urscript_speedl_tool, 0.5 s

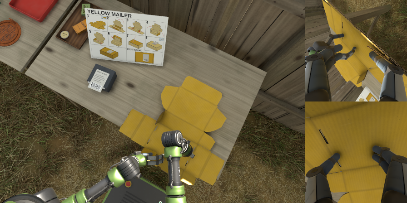R 158 1308 105, 5 99 9, -80 -2 60, 79, tips 0 -49 146, 12 47 146, -12 47 147. L 20 1252 63, 73 65 20, -68 69 24, 65, tips 0 41 146, 12 -40 147, -12 -41 147. Base. Camera 2179, 0 96 27, 100 0 0

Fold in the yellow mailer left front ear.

speedl(in_tool([0.001, -0.002, 0.009, 0.00, 0.00, 0.00]), a=5) # right
rq_move(102) # right
set_thumb([0.000, 0.000, 0.000]) # right
set_index([0.000, 0.002, 0.000]) # right
set_middle([0.000, 0.000, 0.000]) # right
speedl(in_tool([-0.101, 0.003, -0.073, 0.50, 0.35, -0.12]), a=5) # left
rq_move(193) # left
set_thumb([0.000, -0.034, 0.000]) # left
set_index([0.000, 0.031, -0.001]) # left
set_middle([0.000, 0.031, 0.000]) # left
set_base([0.000, 0.000, 0.000])
